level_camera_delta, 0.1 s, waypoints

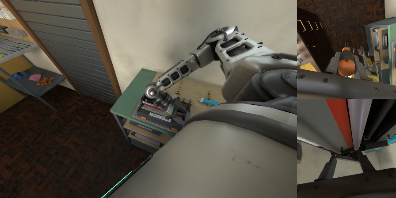R 173 419 222, 76 56 -33, 39 2 92, 54. L -378 131 7, 0 100 0, 79 0 61, 33. Base. Head -38 51. Camera 502, 0 78 63, 100 0 0

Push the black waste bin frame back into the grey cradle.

R502500502502499500491 L499500500500502500467 B500500500 E503499
